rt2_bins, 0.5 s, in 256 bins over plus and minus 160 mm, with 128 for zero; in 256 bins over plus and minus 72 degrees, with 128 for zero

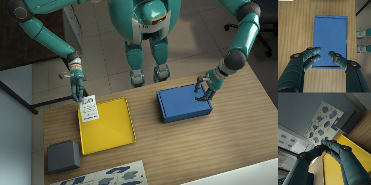R 425 -417 928, 100 0 -9, -7 -60 -80, 0, tips 0 -3 145, 12 4 147, -12 6 146. L 540 111 936, -1 -39 -92, -100 4 0, 20, tips 0 19 145, 12 -18 147, -12 -18 147. Base. Camera 924 -196 1774, -48 5 -88, 22 97 -6

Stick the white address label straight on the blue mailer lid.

0 143 217 127 128 133 127 255 128 128 128 128 128 128 128 128 128 128 128 128 128 128 128 214 128 128 128 128 128 128 128 128 128 128 128 128
